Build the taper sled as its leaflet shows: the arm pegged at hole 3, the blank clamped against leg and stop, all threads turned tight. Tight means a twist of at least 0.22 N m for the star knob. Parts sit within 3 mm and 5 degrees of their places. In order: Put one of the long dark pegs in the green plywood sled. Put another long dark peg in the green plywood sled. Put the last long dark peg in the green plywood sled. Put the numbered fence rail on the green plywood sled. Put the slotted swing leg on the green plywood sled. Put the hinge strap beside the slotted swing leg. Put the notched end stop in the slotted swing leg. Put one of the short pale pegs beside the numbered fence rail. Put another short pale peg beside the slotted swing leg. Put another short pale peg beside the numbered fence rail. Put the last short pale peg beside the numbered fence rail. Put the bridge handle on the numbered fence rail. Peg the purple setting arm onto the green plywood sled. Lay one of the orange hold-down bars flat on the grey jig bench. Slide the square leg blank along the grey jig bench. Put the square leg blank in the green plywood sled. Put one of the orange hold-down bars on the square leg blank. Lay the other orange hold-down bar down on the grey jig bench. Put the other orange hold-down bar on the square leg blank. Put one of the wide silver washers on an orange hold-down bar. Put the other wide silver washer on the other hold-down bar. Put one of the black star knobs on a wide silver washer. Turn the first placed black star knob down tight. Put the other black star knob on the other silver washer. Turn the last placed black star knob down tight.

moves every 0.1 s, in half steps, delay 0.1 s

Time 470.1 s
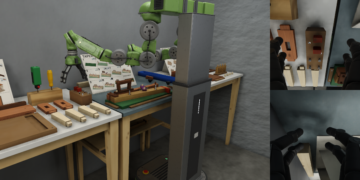C516 R478596718476594476570500428047t518469647i518531647m482530647r482464648e551546682 L407573576500600500572500570126t518574647i518426647m482426647r482574647e479537575

Rm500497501r500493500
Rm500497501r500493500
Rm500496500r500493500
Rm500495500r500493500
Rm500495500r500493500
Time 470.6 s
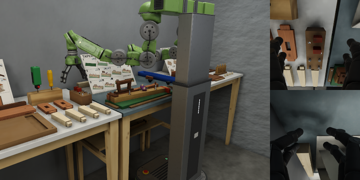C516 R478596718476594476570500428047t518469647i518531647m482526649r482455648e551546682 L407573576500600500572500570126t518574647i518426647m482426647r482574647e479537575

Rm500495500r500493499
Rm500495499r500493499
Rm500495499r500493499
R502500499m500490498r500491499
R497502495r500492500
